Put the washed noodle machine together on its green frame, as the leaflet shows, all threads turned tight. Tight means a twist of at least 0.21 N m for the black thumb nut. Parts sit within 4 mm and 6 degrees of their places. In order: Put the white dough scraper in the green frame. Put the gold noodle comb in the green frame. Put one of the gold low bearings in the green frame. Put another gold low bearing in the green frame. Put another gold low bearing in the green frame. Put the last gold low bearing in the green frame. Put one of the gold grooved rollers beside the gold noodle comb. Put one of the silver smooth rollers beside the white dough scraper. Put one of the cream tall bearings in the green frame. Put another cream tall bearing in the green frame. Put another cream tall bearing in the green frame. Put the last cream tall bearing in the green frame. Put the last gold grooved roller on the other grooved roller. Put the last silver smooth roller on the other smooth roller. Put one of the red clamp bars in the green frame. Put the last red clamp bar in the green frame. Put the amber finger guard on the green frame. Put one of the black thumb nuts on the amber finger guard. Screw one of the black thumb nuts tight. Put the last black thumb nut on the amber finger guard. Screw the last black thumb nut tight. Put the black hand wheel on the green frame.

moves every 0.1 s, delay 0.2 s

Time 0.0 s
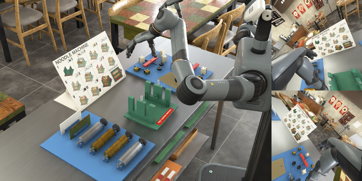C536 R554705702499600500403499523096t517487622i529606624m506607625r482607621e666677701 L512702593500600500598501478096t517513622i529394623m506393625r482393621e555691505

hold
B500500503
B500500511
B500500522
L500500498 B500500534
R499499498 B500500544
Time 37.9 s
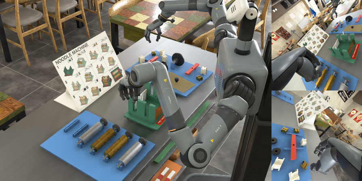C536 R533762744500600500402500481033t517522624i526571625m506572624r485572621e614687692 L499718528498600503546504411015t517469623i525438625m506437624r486437621e559733462

L506487450499508499500e522475476
L507487451499508499500e523472478
L506488452499507499500e523467480
L505490459499506499500e518473486
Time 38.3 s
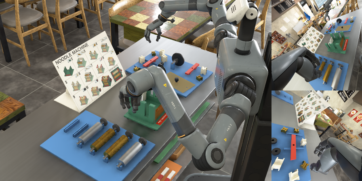C536 R533762744500600500402500481033t517522624i526571625m506572624r485572621e614686692 L501712505499600501535502406015t517469623i525438625m506437624r486437621e568722450

L504492470499505499500e514481491
L502495482e508486495
L501498493e503492498
Le502497499
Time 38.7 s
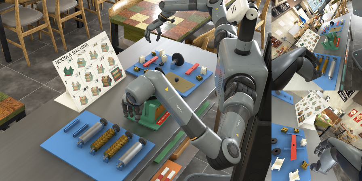C536 R533762744500600500402500481033t517522624i526571625m506572624r485572621e614686692 L504708488500600501525501403015t517469623i525438625m506437624r486437621e576711444

L500501500
hold
R500507499500501501500
R501519499500503501500
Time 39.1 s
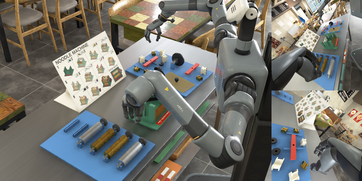C536 R533762744500600500402500481033t517522624i526571625m506572624r485572621e614686692 L504707486500600500525500403015t517469623i525438625m506437624r486437621e577709443

R501528499500504500500
R501532499500504500500
R501533499500504500500
R501532499501503500500
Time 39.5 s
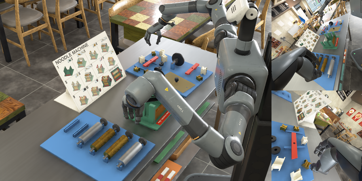C536 R533769744500600500401500484033t517522624i526571625m506572624r485572621e613688692 L504708486500600500525500403015t517469623i525438625m506437624r486437621e577709443

R501528499501502500500
R500522499
R500514500
hold
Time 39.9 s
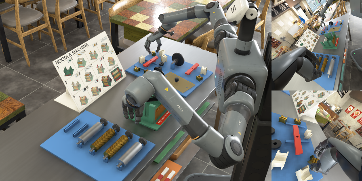C536 R534783743500600500401500489033t517522624i526571625m506572624r485572621e611694693 L504708486500600500525500403015t517469623i525438625m506437624r486437621e577709443

hold
hold
R500502500t500506500i499494500m500495500r501494500
Ri499490500m500489500r501490500
